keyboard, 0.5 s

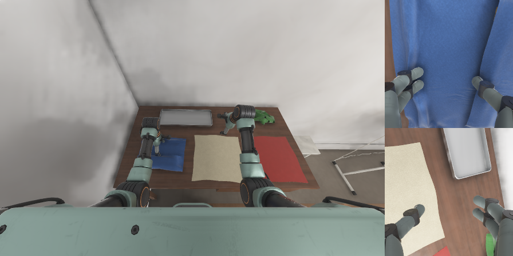R 198 634 466, -15 91 38, 22 -34 92, 79, tips 0 -49 146, 12 47 147, -12 47 147. L -192 741 364, 0 100 -5, -1 -5 -100, 79, tips 0 47 145, 12 -49 146, -12 -50 146. Base. Head 0 55. Camera 1561, 1 82 57, 100 -2 0

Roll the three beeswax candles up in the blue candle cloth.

L> s5 x26 thumb 0 -22 -1 index 0 17 0 middle 0 17 0
